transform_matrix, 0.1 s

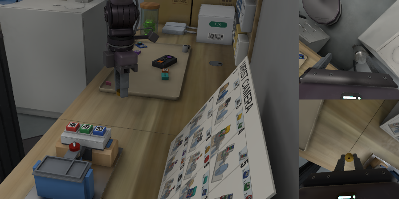R 182 -548 863, 1 1 -100, -5 -100 -1, 26. L 410 421 975, 0 0 -100, 0 100 0, 110. Base. Camera -131 -1259 1251, 43 77 -47, 88 -48 3
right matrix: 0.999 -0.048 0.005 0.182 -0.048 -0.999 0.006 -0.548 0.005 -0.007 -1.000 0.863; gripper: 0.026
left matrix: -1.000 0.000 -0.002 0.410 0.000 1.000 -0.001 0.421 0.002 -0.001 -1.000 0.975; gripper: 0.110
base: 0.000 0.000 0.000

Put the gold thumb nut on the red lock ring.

right matrix: 0.998 0.057 0.004 0.144 0.057 -0.998 0.007 -0.583 0.004 -0.007 -1.000 0.870; gripper: 0.017
left matrix: -1.000 0.000 -0.002 0.410 0.000 1.000 -0.002 0.422 0.002 -0.002 -1.000 0.975
